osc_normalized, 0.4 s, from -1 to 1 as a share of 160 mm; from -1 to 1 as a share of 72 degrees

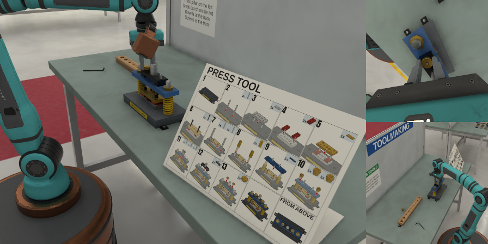R 321 -338 1025, 0 0 -100, 76 -64 0, 26. Base. Camera -568 -1053 1418, 74 47 -48, 54 -84 3

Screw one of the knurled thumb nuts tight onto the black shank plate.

[0.000, 0.001, -0.002, 0.005, 0.004, -0.636, 0.73, 0.000, 0.000, 0.000]
